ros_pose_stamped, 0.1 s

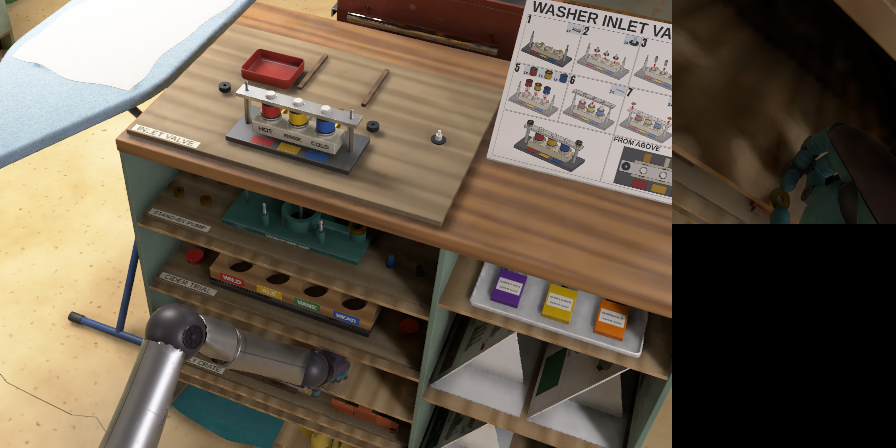R 665 -191 313, 0 0 -100, 100 -10 0, 7, tips 17 29 107, 19 58 108, 7 44 67, -10 41 61, -22 40 55. Base. Camera -413 -505 1856, 71 19 -68, 29 -96 3
pose: {position: {x: 0.6653, y: -0.1909, z: 0.3130}, orientation: {x: -0.740, y: -0.673, z: 0.000, w: 0.001}}
gripper: {position: 0.0072}
thumb: {thumb_x: 0.0172, thumb_y: 0.0288, thumb_z: 0.1066}
index: {index_x: 0.0187, index_y: 0.0581, index_z: 0.1077}
middle: {middle_x: 0.0068, middle_y: 0.0438, middle_z: 0.0674}
ring: {ring_x: -0.0099, ring_y: 0.0412, ring_z: 0.0605}
little: {little_x: -0.0218, little_y: 0.0404, little_z: 0.0545}
base: {forward: 0.0000, left: 0.0000, turn_left: 0.000}

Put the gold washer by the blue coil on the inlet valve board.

pose: {position: {x: 0.6658, y: -0.1909, z: 0.3172}, orientation: {x: -0.740, y: -0.673, z: 0.000, w: 0.000}}
gripper: {position: 0.0000}
thumb: {thumb_x: 0.0172, thumb_y: 0.0313, thumb_z: 0.1049}
index: {index_x: 0.0185, index_y: 0.0540, index_z: 0.1059}
middle: {middle_x: 0.0068, middle_y: 0.0438, middle_z: 0.0673}
ring: {ring_x: -0.0099, ring_y: 0.0413, ring_z: 0.0604}
little: {little_x: -0.0206, little_y: 0.0402, little_z: 0.0553}
